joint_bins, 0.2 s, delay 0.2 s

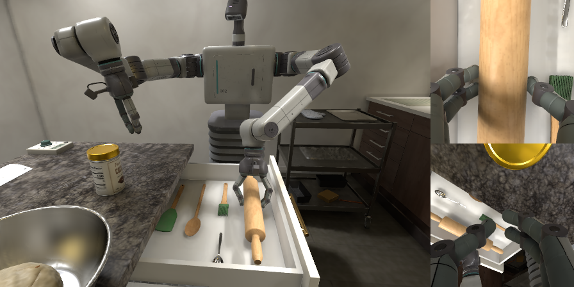R joints 89 35 -64 49 -97 107 -26, 666 -287 325, -10 19 -98, -77 -63 -5, 8, tips 0 -16 145, 12 8 147, -12 10 147. L joints 99 15 -125 74 -94 50 -26, 620 55 61, 32 0 -95, -1 -100 -1, 49, tips 0 34 145, 12 -32 147, -12 -32 146. Torso joints 288. Camera 1236 -2 493, -93 -10 -35, -10 100 -1

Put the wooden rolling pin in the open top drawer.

128 128 128 128 128 128 128 0 128 130 128 128 128 128 128 127 128 128 128 128 128 128 128 129 69 128 128 128 128 128 128 128 128 128 128
